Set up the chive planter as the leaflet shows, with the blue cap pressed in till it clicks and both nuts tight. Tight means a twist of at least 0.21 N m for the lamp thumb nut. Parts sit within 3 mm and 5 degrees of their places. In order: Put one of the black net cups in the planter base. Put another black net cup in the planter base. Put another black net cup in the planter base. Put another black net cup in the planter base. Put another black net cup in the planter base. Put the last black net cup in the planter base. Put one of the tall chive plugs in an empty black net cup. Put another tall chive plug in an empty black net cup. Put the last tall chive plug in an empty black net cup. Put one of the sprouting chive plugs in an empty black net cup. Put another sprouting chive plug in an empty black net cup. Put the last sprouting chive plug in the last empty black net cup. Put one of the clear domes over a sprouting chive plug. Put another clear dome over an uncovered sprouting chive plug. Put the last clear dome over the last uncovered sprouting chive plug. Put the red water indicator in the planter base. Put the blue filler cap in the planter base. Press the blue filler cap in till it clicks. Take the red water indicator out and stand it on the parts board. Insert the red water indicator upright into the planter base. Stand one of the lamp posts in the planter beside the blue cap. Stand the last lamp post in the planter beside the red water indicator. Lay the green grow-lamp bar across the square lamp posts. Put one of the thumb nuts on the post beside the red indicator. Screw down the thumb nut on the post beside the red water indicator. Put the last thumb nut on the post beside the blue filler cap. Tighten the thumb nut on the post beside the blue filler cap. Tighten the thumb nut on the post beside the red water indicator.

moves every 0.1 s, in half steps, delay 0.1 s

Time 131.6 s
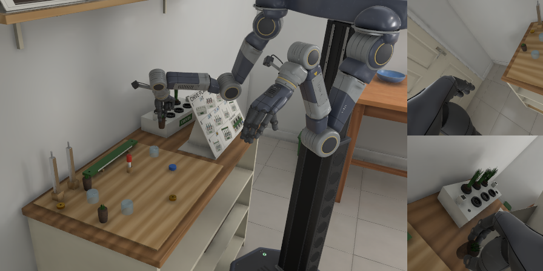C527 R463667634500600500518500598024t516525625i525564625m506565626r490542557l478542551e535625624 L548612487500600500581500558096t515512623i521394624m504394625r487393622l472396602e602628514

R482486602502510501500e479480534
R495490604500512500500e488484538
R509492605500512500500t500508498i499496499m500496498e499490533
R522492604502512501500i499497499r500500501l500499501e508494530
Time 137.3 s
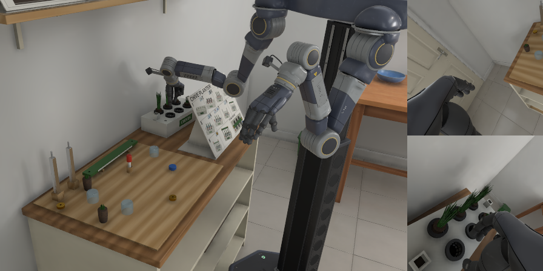C527 R471669675500600500520501598040t515519625i524575626m506574626r490540566l479539560e541626626 L545611479500600499581501558096t515512623i521394624m504394625r487393622l472396602e598628504

B547529500
B550529500
B548528500
B543526500
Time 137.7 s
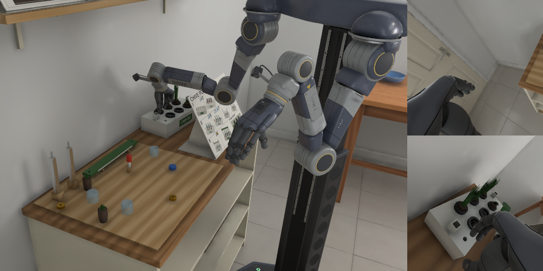C527 R460668650500600501519499598040t515519625i524575626m506574626r490540566l479539560e531626603 L534612453500600500581500558096t515512623i521394624m504394625r487393622l472396602e588628481

B536521500
B526515500
B514509500
hold
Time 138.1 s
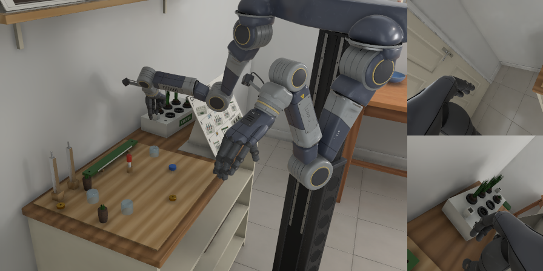C527 R454668637500600501520499598040t515519625i524575626m506574626r490540566l479539560e526626591 L528612441500600500581500558096t515512623i521394624m504394625r487393622l472396602e582628468

hold
hold
hold
hold
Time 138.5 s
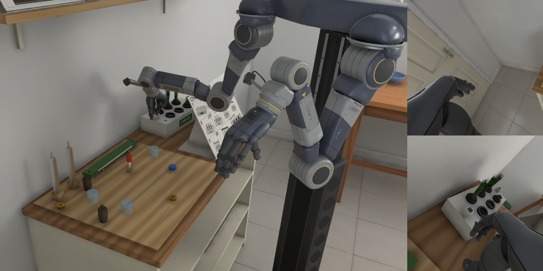C527 R455669639500600500520500598040t515519625i524575626m506574626r490540566l479539560e526626591 L529611443500600499581500558096t515512623i521394624m504394625r487393622l472396602e582628469

hold
hold
hold
hold
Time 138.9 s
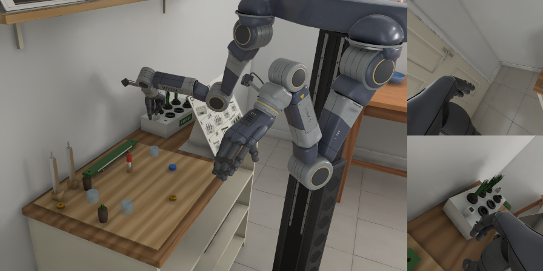C527 R454669638500600500519500598040t515519625i524575626m506574626r490540566l479539560e526626591 L528612441500600500581500558096t515512623i521394624m504394625r487393622l472396602e582628468

hold
R503502500 L503504500
R502514497e497516500 L502516497e498516499
R502530497e497534500 L502532497e497532498
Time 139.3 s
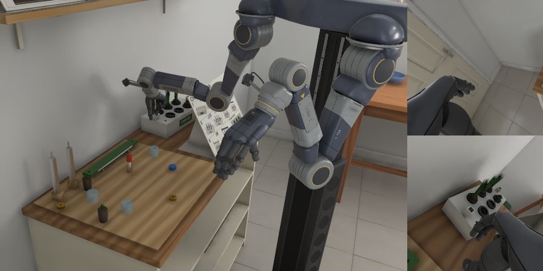C527 R455670638500600500520500598040t515519625i524575626m506574626r490540566l479539560e526627591 L529613442500600500581500558096t515512623i521394624m504394625r487393622l472396602e583630469

R501542498e498542499 L504544498e500542500
R502546501e498542499 L503548500e508544503
R504544501e500540500 L504546501e508544503
R504536501e499540502 L504536501e497538500
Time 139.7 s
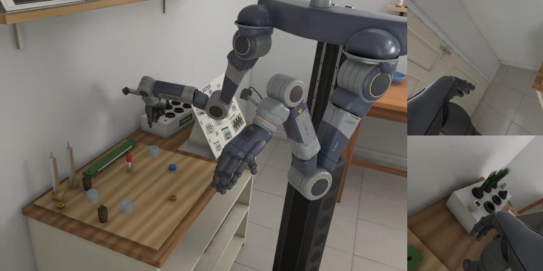C527 R455681638500600500520500598040t515519625i524575626m506574626r490540566l479539560e526637590 L528624442500600500581500558096t515512623i521394624m504394625r487393622l472396602e584640469

R503520500e498534503 L503522500e486528495
hold
L504500498
hold
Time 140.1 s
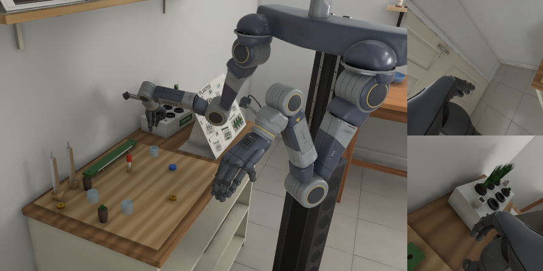C527 R454683638500600500520500598040t515519625i524575626m506574626r490540566l479539560e526641591 L528626442500600500581500558096t515512623i521394624m504394625r487393622l472396602e582643468

hold
hold
R490490476500492500500
R477480447500484500500
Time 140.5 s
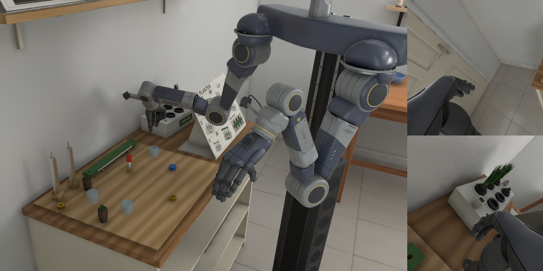C527 R454683636500600500517500599040t515519625i524575626m506574626r490540566l479539560e525641590 L529626442500600500581500558096t515512623i521394624m504394625r487393622l472396602e582643468

R465482424500478500500
R459488412500474500500
R455494407500472500500
R455496404500472500500
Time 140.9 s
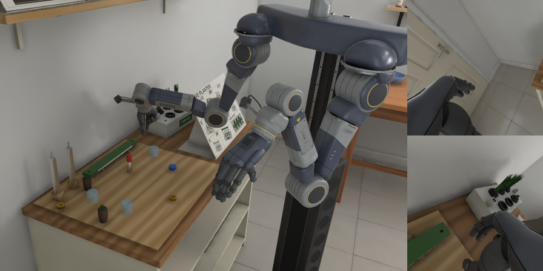C527 R444680618500600501498499600040t515519625i524575626m506574626r490540566l479539560e523641587 L529627441500600500581500558096t515512623i521394624m504394625r487393622l472396602e582643468

R455498407499474502500e476494493
R455498407499474502500
R455498407500472500500
R455498404500472500500
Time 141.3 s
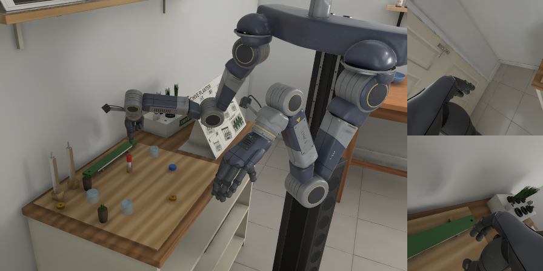C527 R434680597500600501477499597040t515519625i524575626m506574626r490540566l479539560e517640584 L529627442500600500581500558096t515512623i521394624m504394625r487393622l472396602e582643468

R455498404499472502500
R455498407499472502500
R455498407498474499500e455478480
R455498407498474499500e452474478
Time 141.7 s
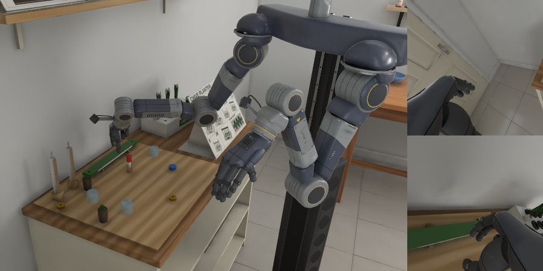C527 R423680576500600500458500591040t515519625i524575626m506574626r490540566l479539560e508636579 L529627442500600500581500558096t515512623i521394624m504394625r487393622l472396602e582643468

R455498407499472502500e454474472
R457498406499472502500
R457498406499472502500
R457500408499474502500
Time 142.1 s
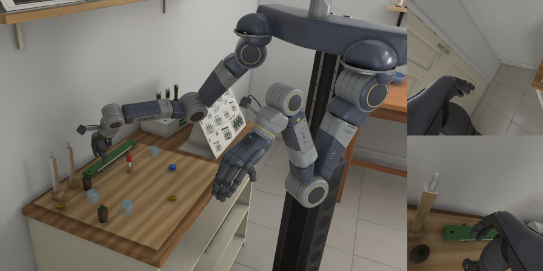C527 R412680555500600500439500579040t515519625i524575626m506574626r490540566l479539560e498630572 L529627442500600500581500558096t515512623i521394624m504394625r487393622l472396602e582643468

R465508424500478500500
R474512443500482500500
R486508471499490502500
R497500493 L503498502
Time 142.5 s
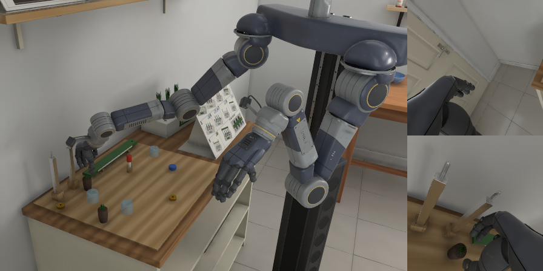C527 R406683542501600501429500571040t515519625i524575626m506574626r490540566l479539560e493625564 L528627441500600500581500558096t515512623i521394624m504394625r487393622l472396602e582643468

hold
hold
R503520502
R503542502
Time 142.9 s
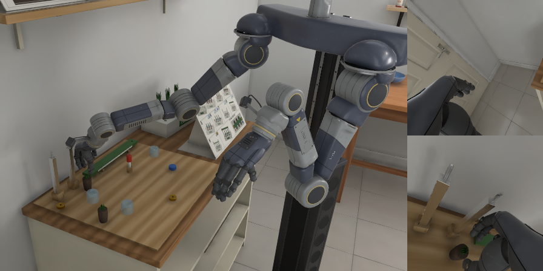C527 R406684542500600500429500571040t515519625i524575626m506574626r490540566l479539560e493626564 L529626442500600500581500558096t515512623i521394624m504394625r487393622l472396602e582643468

R503546502
R502538501
R503520500
hold
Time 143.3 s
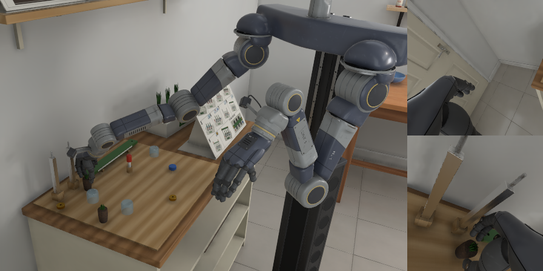C527 R406693542500600500429500571040t515519625i524575626m506574626r490540566l479539560e493626562 L528627442500600500581500558096t515512623i521394624m504394625r487393622l472396602e582643468

hold
hold
Rt500505500i500495500m500495500
Rt500506500i500494500m500494500
Ri500494500m500494500
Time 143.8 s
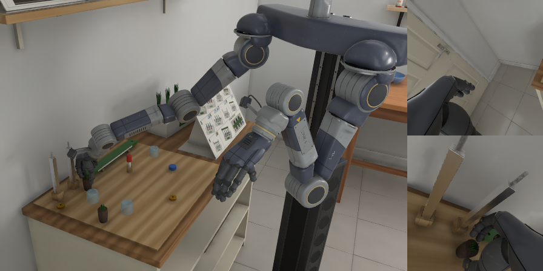C527 R406693542500600500429500571033t515523625i524571626m506570626r490540566l479539560e493626562 L529626442500600500581500558096t515512623i521394624m504394625r487393622l472396602e582643468

Rt500505500i500494500m500494500
Rt500505500i500494500m500494500
Rt500500499i500499500m500494500
Rt500503499i500498499m500498499
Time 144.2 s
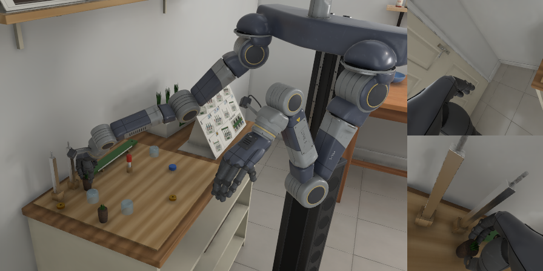C527 R406693542500600500429500571026t515524625i524566626m506565626r490540566l479539560e493626562 L529626442500600500581500558096t515512623i521394624m504394625r487393622l472396602e582643468

Rt501509498i499496499m500498498r500500498l500500499
R503496500t501509499r500500497l501500497
R503484500
R505470503t500506499i500496499r500500497l501500497
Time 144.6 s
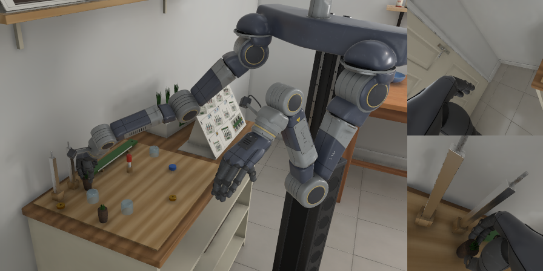C527 R406692542500600500429500571025t515526625i523567626m506565625r490540563l479539557e493626562 L528627442500600500581500558096t515512623i521394624m504394625r487393622l472396602e582643468

R512456518500506500500r500500497
R521446537500514500500e507508535
R532448559500518500500t501507498m500497499r500501498l500501498e516514546
R539456579500520500500t501508498i499495499
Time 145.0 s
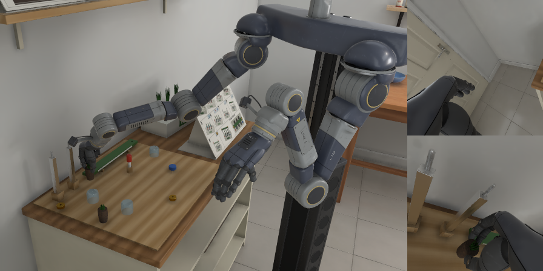C527 R409681550500600500436500577025t515526624i524566626m506565625r491540560l479539555e496628570 L529627442500600500581500558096t515512623i521394624m504394625r487393622l472396602e582643468

R545464588500522500500t501509498m500496499r499501498l500501498
R547470590500522500500r499501498
R547474590501522498500l500501498
R547478592501522498500r500501498
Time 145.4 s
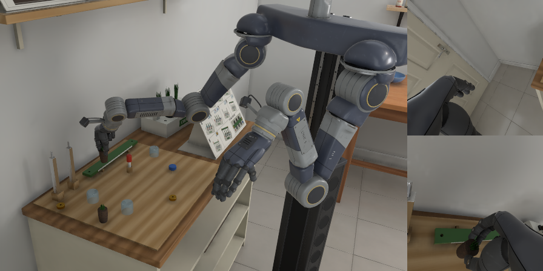C527 R419674570499600500450500586025t515526624i524566626m506565625r490541558l479541553e505634579 L529626442500600500581500558096t515512623i521394624m504394625r487393622l472396602e582643468

R547480592500522500500
R547482592500522500500e535512530
R547484592501522498500
R549488593501522498500
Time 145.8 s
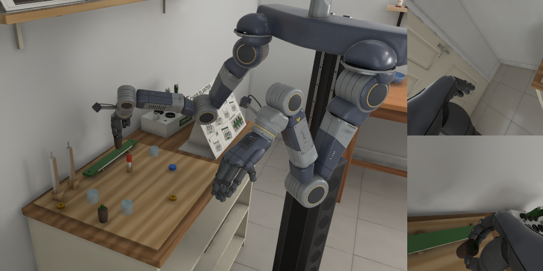C527 R429671590500600500465500594025t515526624i524566626m506565625r490542557l479541552e514638585 L529626442500600500581500558096t515512623i521394624m504394625r487393622l472396602e582643468

R547488592500522500500
R547488592500522500500
R547490592500522500500
R549492593500522500500e522502521
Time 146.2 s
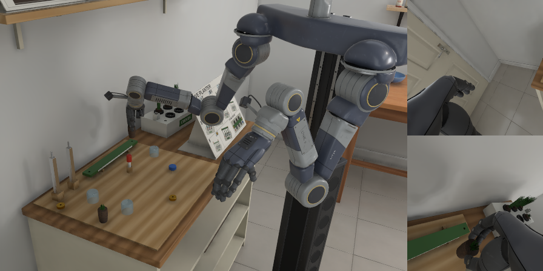C527 R439669611500600499481501598025t515526624i524566626m506565625r490542557l479541552e521640588 L529626442500600500581500558096t515512623i521394624m504394625r487393622l472396602e582643468

R549492593503522500500e518500523
R547494592503522500500e516498519
R547496592500522500500e512496518
R547496592500522500500e511496520
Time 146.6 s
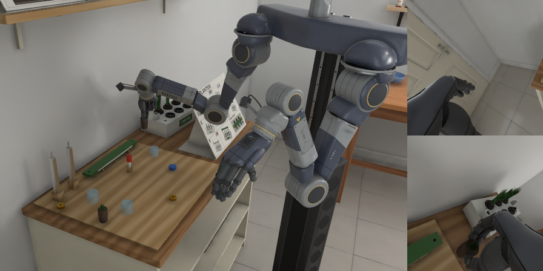C527 R450668632500600500498500600025t515526624i524566626m506565625r490542557l479541552e525640593 L529626442500600500581500558096t515512623i521394624m504394625r487393622l472396602e582643468

R549496593500522500500e507494522
R549498593500522500500e505490523
R547498592502522501500e502488526
R547498592502522501500e500486527
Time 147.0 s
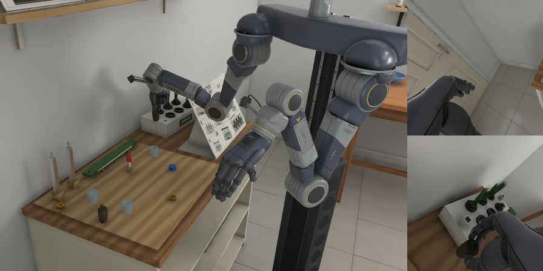C527 R460668653500600499515501599025t515526624i524566626m506565625r490542557l479541552e526638598 L529626442500600500581500558096t515512623i521394624m504394625r487393622l472396602e582643468

R549498593500522500500e498482530
R549496593500522500500e496478534
R547496592503522500500
R547498592503524500500e484474530
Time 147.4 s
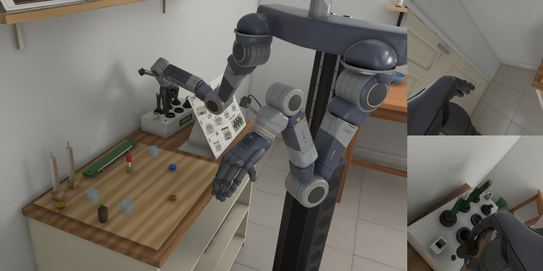C527 R470668674500600499532501595025t515526624i524566626m506565625r490542557l479541552e525633605 L529626442500600500581500558096t515512623i521394624m504394625r487393622l472396602e582643468

R547500592502522501500e480468532
R547502590502520501500
R542508579502520501500
R535512561500516500500
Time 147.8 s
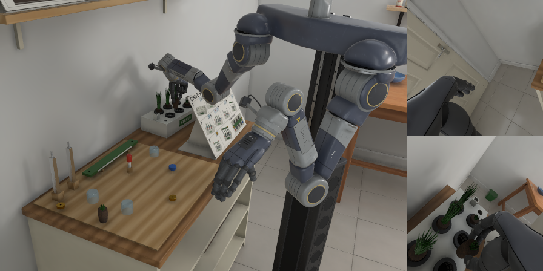C527 R479669694499600499547501588025t515526624i524566626m506565625r490542557l479541552e522625613 L528626442500600500581500558096t515512623i521394624m504394625r487393622l472396602e582643468

R520508534501508498500
R507500510
R501498498502500501500
hold
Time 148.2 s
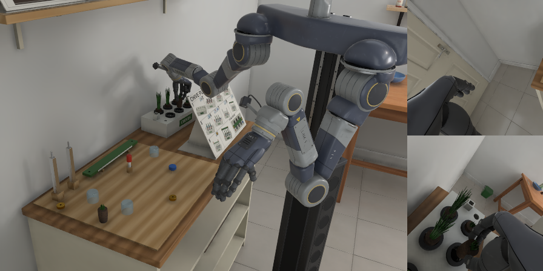C527 R482670699500600500550500586025t515526624i524566626m506565625r490542557l479541552e521622615 L528626442500600500581500558096t515512623i521394624m504394625r487393622l472396602e582643468

R504500498
R501514498
R498530499
R498538499
